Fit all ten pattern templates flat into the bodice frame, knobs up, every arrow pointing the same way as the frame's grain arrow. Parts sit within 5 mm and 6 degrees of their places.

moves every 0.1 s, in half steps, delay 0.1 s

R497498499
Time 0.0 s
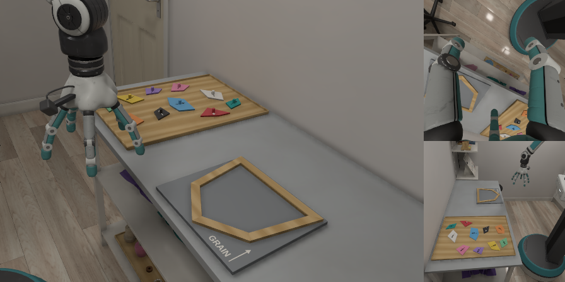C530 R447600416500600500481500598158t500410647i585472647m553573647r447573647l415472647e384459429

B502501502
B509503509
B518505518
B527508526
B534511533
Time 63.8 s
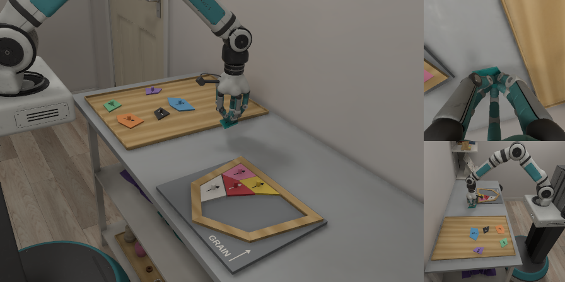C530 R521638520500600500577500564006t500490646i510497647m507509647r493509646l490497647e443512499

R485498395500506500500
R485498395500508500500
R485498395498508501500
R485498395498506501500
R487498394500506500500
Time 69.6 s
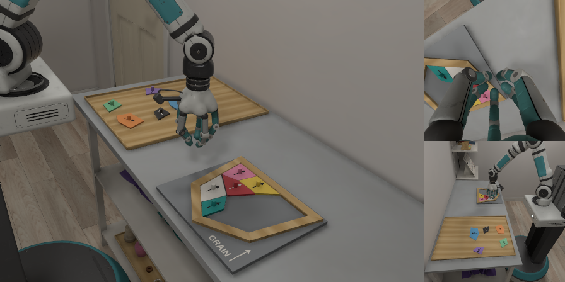C530 R494631483500600499569500572026t500480646i519494647m513517647r488517647l480494647e423496482

R466500602502478499500
R466500602502478499500
R468498601503478501500
R468498601501478502500
R466498602500478500500
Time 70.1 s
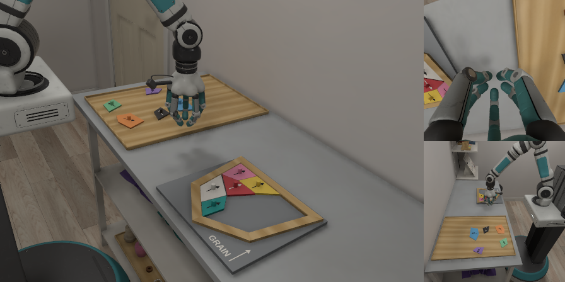C530 R485631511500600499553501585026t500480646i519494647m513517647r488517647l480494647e418494492

R466498602502478499500
R467498599503478501500
R467498599503478501500
R468500601503478501500
R466500602503478501500
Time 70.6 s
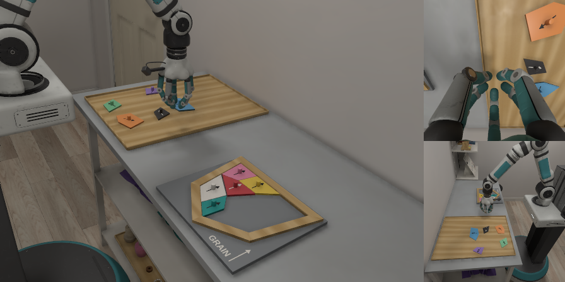C530 R476631539500600499535500594026t500480646i519494647m513517647r488517647l480494647e416495502

R468498601502478499500
R467498597500480500500
R471498586501484502500
R477498571503486501500
R485498544
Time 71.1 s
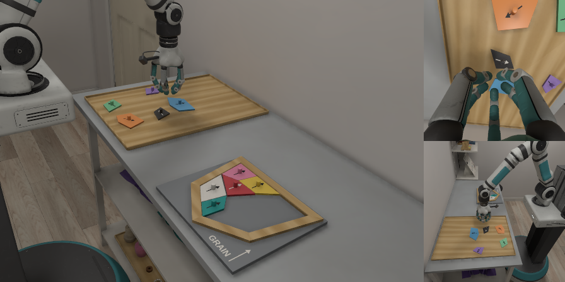C530 R469631563500600499518500598026t500480646i519494647m513517647r488517647l480494647e415498513

R492498520
R497498504500498500500
hold
hold
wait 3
R502498495
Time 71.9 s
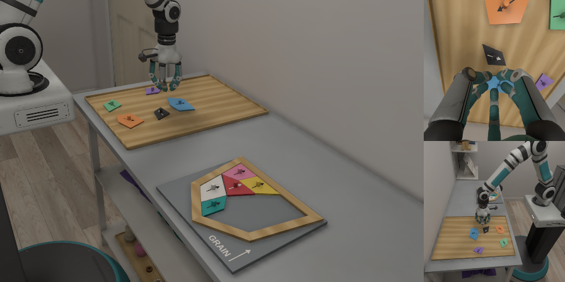C530 R468631566500600500516500599026t500480646i519494647m513517647r488517647l480494647e415499514

hold
R500498496
hold
hold
R495514491
R491532487
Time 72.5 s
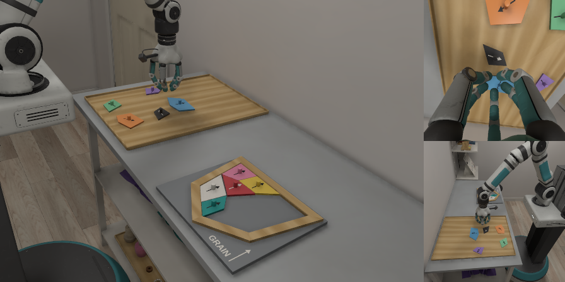C530 R468631566500600500516500599026t500480646i519494647m512517647r488517647l480494647e415499514

R483554482
R480566479
R483568480
R489558488
R496538493
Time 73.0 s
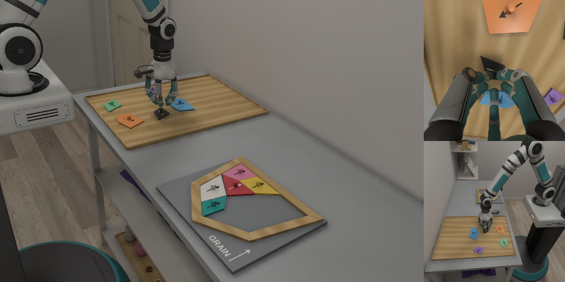C530 R464647562500600499516501599026t500480646i519494647m513517647r488517647l480494647e420504519

R498520496
hold
hold
hold
hold
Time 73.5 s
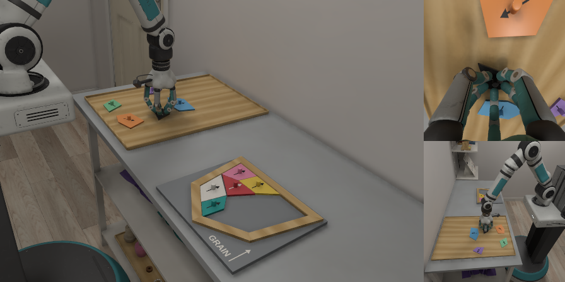C530 R463651561500600499516500599025t500480646i519494647m513517647r488517647l480494647e422505520

R499500498t500501501i498501500m498498500r501499500l503500500
R497502499t500504501i495502500m496495500r503496500l506501500
Rt500505500i495502500
Rt500506500i494502500m496495500r503496500l506502500
Rt500506499i494501499m496495499r503495499l506502499
Rt500505500i494501500m496495500r503496500l506502500
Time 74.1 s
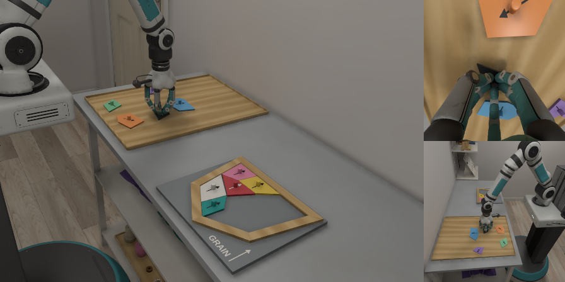C530 R463652561500600500516500599012t500486647i513496647m508511647r491512647l487496647e422505521

Rt500506500i494502500m497495500r503496500l506502500
Rt500500499i499500499m500499499r503496500l501501499
R499492498t500502499i497501498m498497498r502498499l503501498
R500482496t500510494i485505491m491487491r508490492l515505491
R502462490503502501500t500519489i475508483m484479483r514482484l525508483
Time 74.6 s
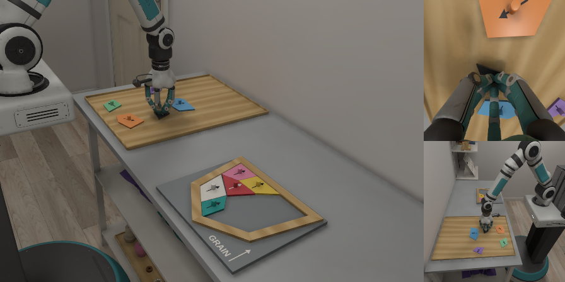C530 R463650562500600500516500599009t500487647i512496648m507510648r493510648l488496648e421505520

R506448481501504502500t500523485i469510476m481473476r518476477l532510475
R514444458500510500500m481474476l531510476
R524452435500518500500
R532470415500524500500r517477478
R537486403500528500500
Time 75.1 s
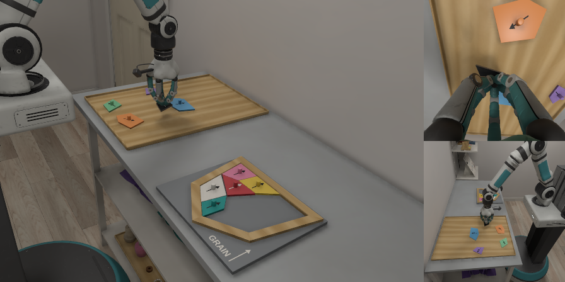C530 R468638549500600501528500596006t500490647i510497647m506509647r494509646l490497647e417497508

R539494398500530500500
R537498399498530501500
R537500399497530499500
R538498401499532498500
R538498401500532500500
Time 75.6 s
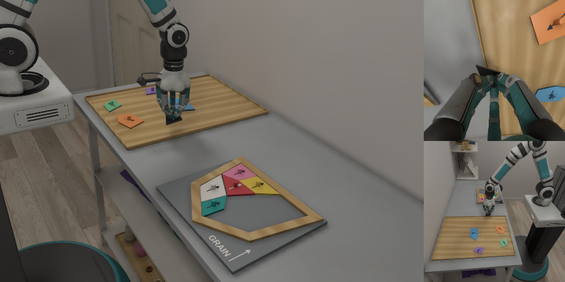C530 R478638522500600501554500584006t500490647i510497647m506509647r494509646l490497647e420496497

R537498399500530500500
R537500399497530499500
R538498401497532499500
R538498401497532499500
R538498401500530500500
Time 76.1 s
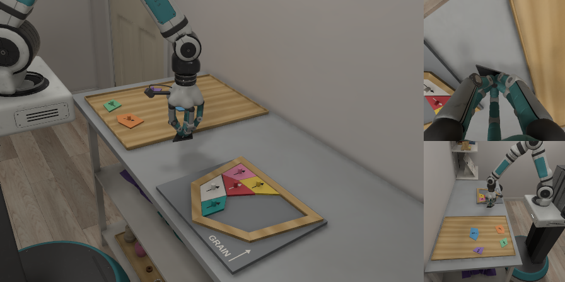C530 R489638496500600500576500565006t500490647i510497647m506509647r494509646l490497647e424497487

R538500401500530500500
R537500399499530498500
R537498399497532499500
R536498402497532499500
R537498403499530498500
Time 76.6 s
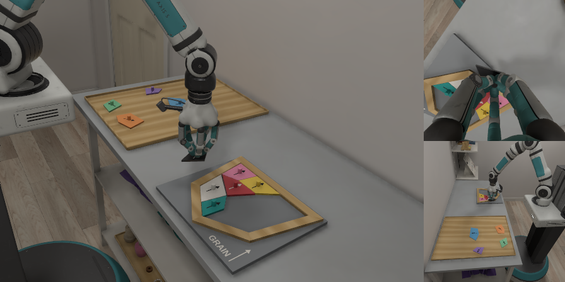C530 R498638472500600500590500543006t500490647i510497647m506509647r494509646l490497647e429499479

R536498402500530500500
R538500401498530501500
R538502401497532499500m482474476l530508476
R536508402499532498500
R535512404500528500500
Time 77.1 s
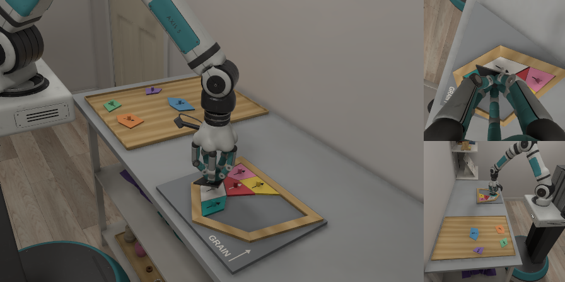C530 R509639443500600500599500513006t500490647i510497647m506509647r494509646l490497647e438507465

R532520415500524500500
R524522431499518498500
R513516457497512499500
R505508479
R502502495499502498500
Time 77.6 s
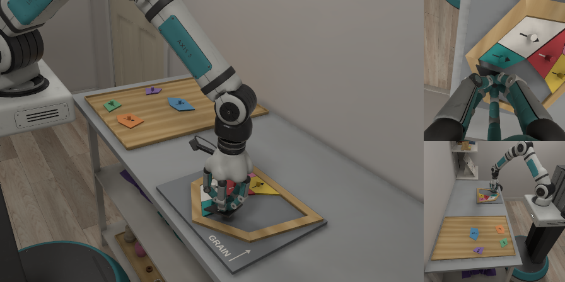C530 R515643427499600500600501498006t500490647i510497647m506509647r494509646l490497647e443515457

hold
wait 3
R496498502
R496498505
hold
hold
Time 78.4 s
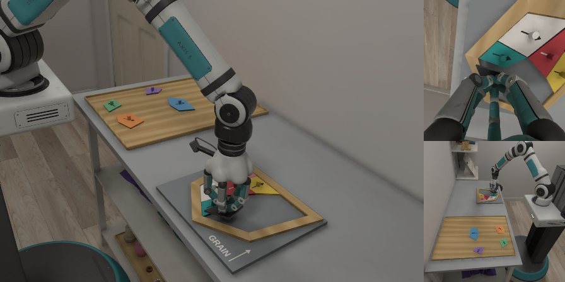C530 R515644427500600500600500498006t500490647i510497647m506509647r494509646l490497647e443515457

hold
R499506503500504500500
R501514502500510500500
R500518500
R498518501m482473476r516476479l530509477
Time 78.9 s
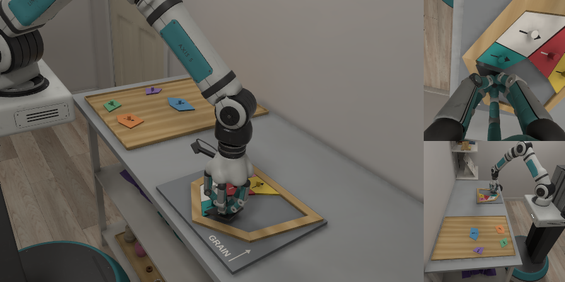C530 R516647428500600500600500494006t500490647i510497647m506509647r494509646l490497647e445517456

R498514501
R498510501
R493504499
R488502499
hold
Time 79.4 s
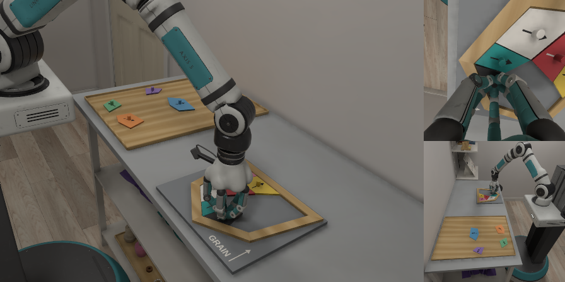C530 R515650427500600500600500494005t500489647i510497647m506509647r493509646l490496647e445518456

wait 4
R497498499
hold
hold
Rt500511494i484506490m490485490r509487491l516505490
R496500497t500499500i499500500m500499500r500499500l501500500
Ri501500500m500501500r499500500l499500500
Rr499500500
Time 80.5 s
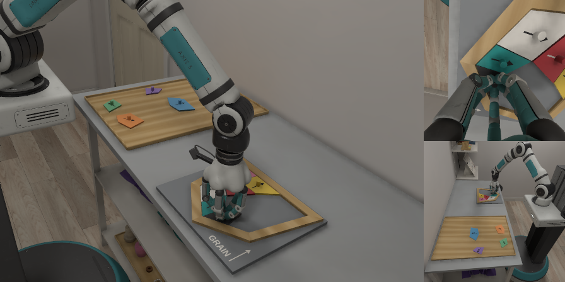C530 R515650427500600500600500494007t500489647i511497648m507509648r493509647l490496648e445518456

Rt500500499i500500499m500500499r500500499l499500499
R496498500t500499499i500500499m500500499r499501499
R497488499t500495499i504498499m502504499r497504499l495498499
R496476502t500492499i508497498m505507498r494508499l492497499
R497454506t500494500i507497499m505507499r495507500l493498500
R493438517i504498500m503504500r498503501
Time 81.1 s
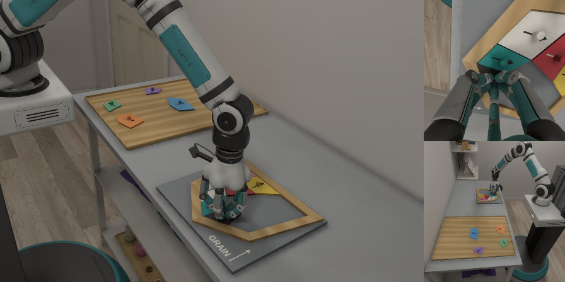C530 R514647427500600500600500494021t500482646i517495646m510515646r489515646l484494646e443515457

R486432542500496500500i501500501m501501501
R477436567500494500500
R469452587500490500500
R466472597500488500500
R466488602501488502500
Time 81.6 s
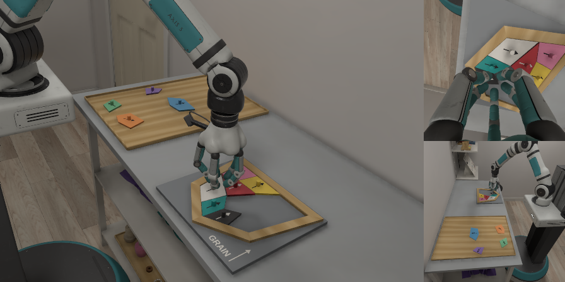C530 R509632443500600500600500499025t500480646i520494647m512517647r488516647l481494647e433503467

R466494602501488502500
R466498602500488500500
R466498602502488499500
R466498602502488499500
R465498600501488502500
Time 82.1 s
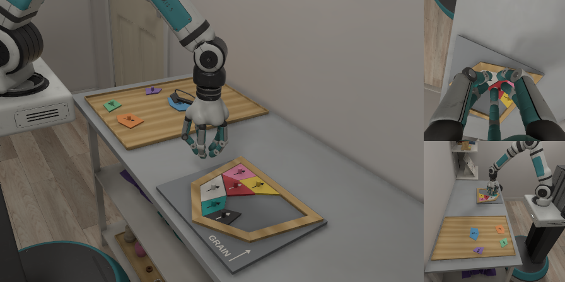C530 R501631470500600500599500510025t500480646i520494647m512517647r488516647l481494647e426498479

R465498600501488502500
R465498600502488499500
R465498600502488499500
R465498600503488501500
R468500601501488502500
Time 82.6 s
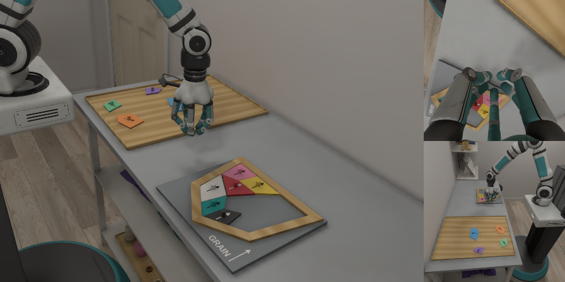C530 R492631498500600499598500521025t500480646i520494647m512517647r488516647l481494647e421495488

R468498601500488500500
R467498599502488499500
R467498599503488501500
R467498599503488501500
R467498599502488499500
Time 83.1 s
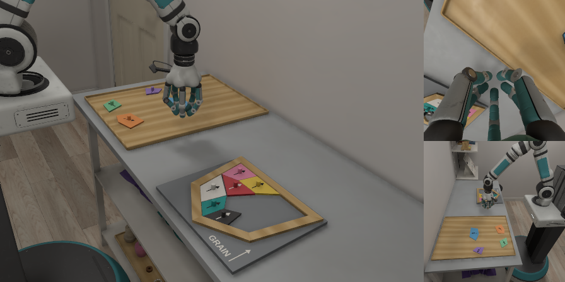C530 R483631525500600499595500532025t500480646i520494647m512517647r488516647l481494647e418495498

R467498599502488499500
R465498600501488502500
R467500599501488502500
R467500599503488501500
R467498599503488501500
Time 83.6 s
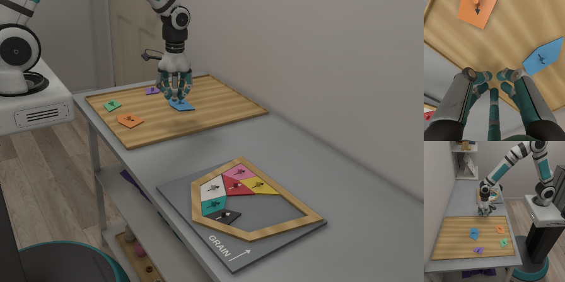C530 R475631550500600499591500541025t500480646i520494647m512517647r488516647l481494647e417497507

R466498597502488499500
R466498597500488500500
R467498599501488502500
R468498598503488501500
R468498598503488501500
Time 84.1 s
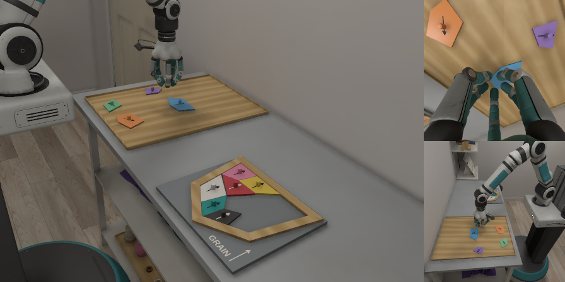C530 R466631577500600499586501551025t500480646i520494647m512517647r488516647l481494647e415501519

R467498599502488499500
R467498597502488499500
R471498586503490501500
R478498569501494502500
R484498542500496500500
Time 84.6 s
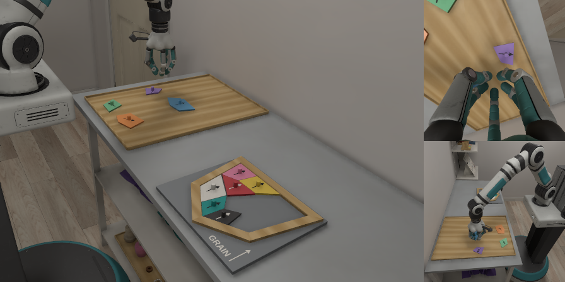C530 R457631605500600500580500561025t500480646i520494647m512517647r488516647l481494647e414510534

R492496520
R497496504
hold
hold
hold
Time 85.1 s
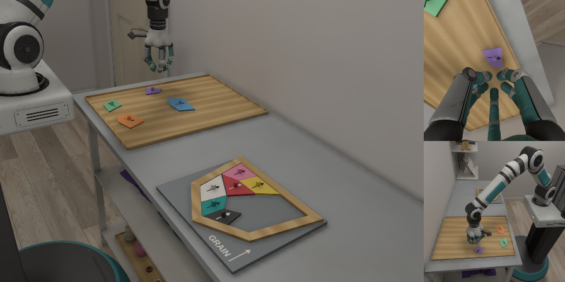C530 R455631609500600500579500562025t500480646i520494647m512517647r488516647l481494647e413511536

hold
hold
R503498496
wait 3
R493512495
R486530494
